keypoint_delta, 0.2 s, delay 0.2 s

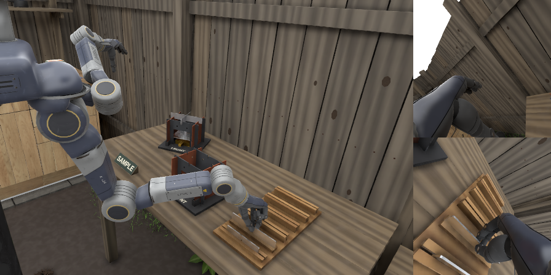R 193 646 715, 23 94 -24, 72 0 69, 0, tips 15 40 124, 24 54 125, 7 54 125, -10 40 60, -21 40 54. L -381 246 1303, 15 84 52, -23 54 -81, 96, tips 15 12 123, 21 -106 124, 4 -106 125, -13 -107 122, -28 -104 102. Base. Camera 695, 3 42 91, 100 -6 0

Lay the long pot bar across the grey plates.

R500477500501500500501500500t501511496i498493497m499496498r500501497l500501497 L500500500 B500500500
